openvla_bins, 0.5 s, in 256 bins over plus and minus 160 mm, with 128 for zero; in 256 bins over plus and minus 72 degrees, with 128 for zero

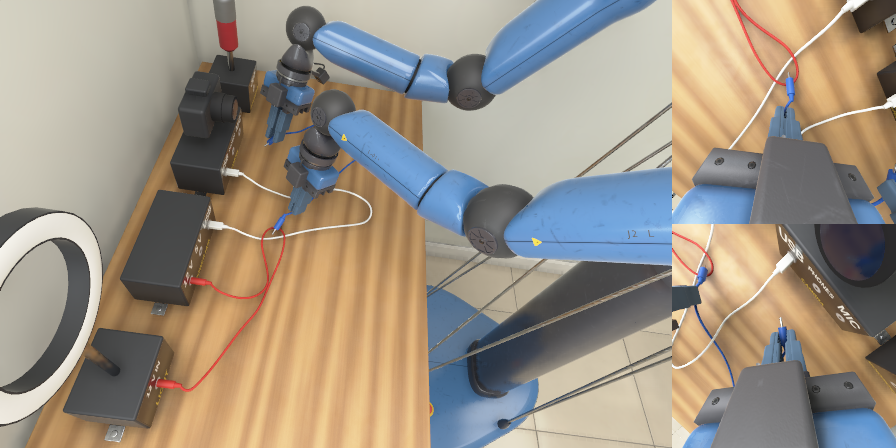R -131 -194 891, -34 75 57, -79 -55 25, 10. L -78 -36 835, -33 66 67, -64 -68 36, 3. Base. Camera 731, 11 -55 -83

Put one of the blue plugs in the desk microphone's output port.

127 66 174 121 159 175 0 152 126 149 128 128 128 0 128 128 128
